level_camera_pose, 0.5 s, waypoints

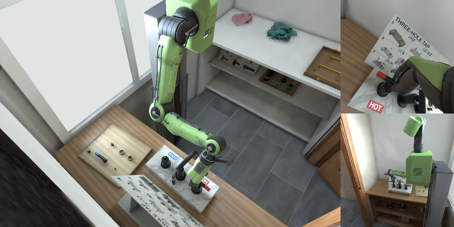R 89 976 379, 1 99 11, -71 9 -70, 10, tips 16 33 124, 24 57 126, 7 58 125, -10 44 56. Camera 1160, -3 79 62, 100 3 0
R522744345501599511429509430010t500500500i500500500m500500500r500500500

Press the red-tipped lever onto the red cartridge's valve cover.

R522746345501599511430509429000t507539479i496479490m498483491
